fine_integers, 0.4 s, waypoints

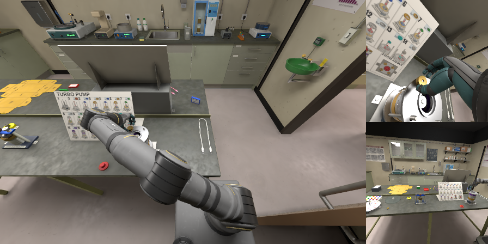R 392 428 203, 5 -2 -100, 96 -28 5, 30, tips 13 18 104, 20 60 105, 5 61 105. Base. Head 0 50. Camera 16 161 687, 64 0 -77, 0 -100 0
39184,42846,20307,24820,18553,398,3023,1342,1756,10436,1972,6005,10493,520,6074,10497,0,0,0,13,8724

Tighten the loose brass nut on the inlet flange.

38949,42793,20132,12890,28413,616,3318,1258,1594,10436,1973,6225,10494,517,6148,10494,-14,0,1,19,8723
